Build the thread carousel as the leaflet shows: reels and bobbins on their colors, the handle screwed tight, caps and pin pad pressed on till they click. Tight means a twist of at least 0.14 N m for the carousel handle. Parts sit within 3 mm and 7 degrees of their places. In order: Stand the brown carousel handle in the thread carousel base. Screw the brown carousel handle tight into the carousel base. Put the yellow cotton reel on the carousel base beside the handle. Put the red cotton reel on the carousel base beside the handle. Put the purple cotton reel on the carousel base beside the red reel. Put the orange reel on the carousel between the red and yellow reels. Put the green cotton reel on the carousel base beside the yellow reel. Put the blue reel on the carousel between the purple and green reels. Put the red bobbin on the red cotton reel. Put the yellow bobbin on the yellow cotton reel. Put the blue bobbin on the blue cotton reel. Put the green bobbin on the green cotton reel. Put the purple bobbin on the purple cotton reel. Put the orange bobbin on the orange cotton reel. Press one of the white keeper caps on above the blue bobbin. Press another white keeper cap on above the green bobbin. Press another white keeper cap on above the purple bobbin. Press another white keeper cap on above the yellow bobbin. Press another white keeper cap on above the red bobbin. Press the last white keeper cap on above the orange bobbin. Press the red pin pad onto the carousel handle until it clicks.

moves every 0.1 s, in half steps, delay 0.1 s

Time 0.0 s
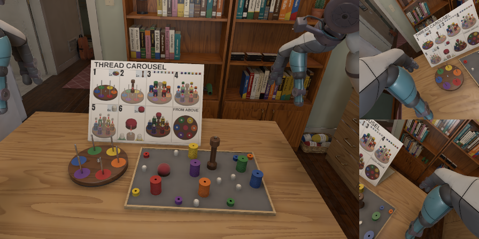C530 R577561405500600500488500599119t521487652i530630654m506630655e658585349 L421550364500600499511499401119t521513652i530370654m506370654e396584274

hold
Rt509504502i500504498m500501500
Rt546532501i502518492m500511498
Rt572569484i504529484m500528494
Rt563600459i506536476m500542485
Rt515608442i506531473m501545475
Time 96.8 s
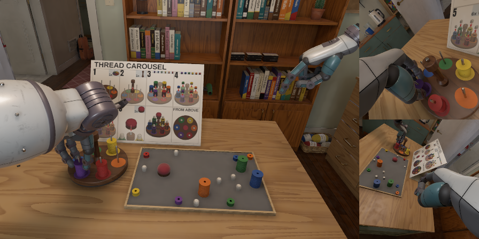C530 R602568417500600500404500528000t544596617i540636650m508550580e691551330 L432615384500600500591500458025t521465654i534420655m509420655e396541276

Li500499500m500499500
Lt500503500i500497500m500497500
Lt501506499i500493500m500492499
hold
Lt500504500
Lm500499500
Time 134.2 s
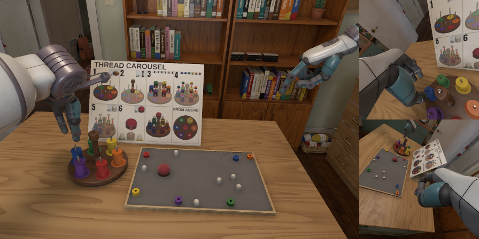C530 R602568417500600500404500528000t544596617i540636650m508550580e691550330 L424598398500600500567500425040t522473653i534412654m510412655e394541272

Lt500516502i496480503m498521484
Lt500531501i495468501m498533461
Lt500534498i491471498m500527450
Lt500526496i493478495m501513461
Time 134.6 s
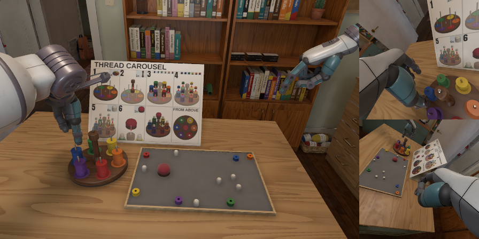C530 R602568417500600500404500528000t544596617i540636650m508550580e691550330 L424598398500600500567500425067t522500655i528382656m507444617e394541272

Li493489497m501501479
Lm500500491
Lm500500495
Lt500501500m500500497
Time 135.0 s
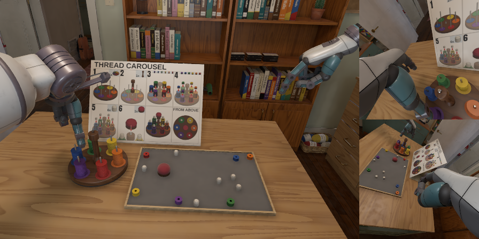C530 R602568417500600500404500528000t544596617i540636650m508550580e691550330 L424598398500600500567500425085t521513652i522371653m508446595e394541272

hold
Lt500498501i500503501
L503492500t500490502i500510502
L507482501501502501500t500487502i500513502
L521474506501504501500t500486501i500514501
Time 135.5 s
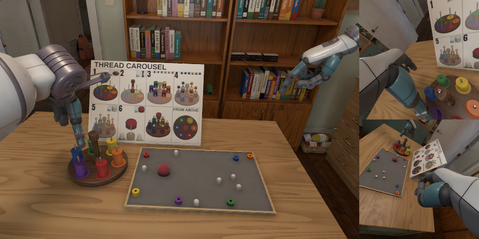C530 R602568417500600500404500528000t544596617i540636650m508550580e691550330 L424597398500600500566500425076t521508653i522377654m508445593e394541272

L538476509501504501500t500490500i500511500
L561484514503508503500t500491500i500511500e514484526
L578498519504510504500t500491499i500511495e518484536
L593508521504512504500t500491498i501511490e523488546
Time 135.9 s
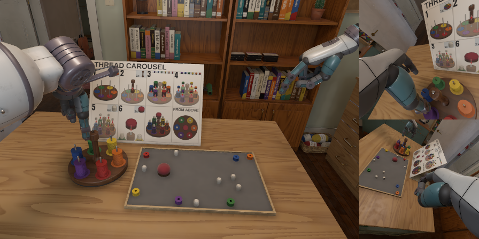C530 R602568417500600500404500528000t544596617i540636650m508550580e691550330 L433593400499600502563502422055t521494654i522393655m508445593e396538277

L601518524504512504500t500491493i502510485e526490552
L604524523506514503500t502491486i503509485e529492554
L604532523506514503500t502490482i502509490e530496556
L597540522506512503500t502492487i502509496e533502558
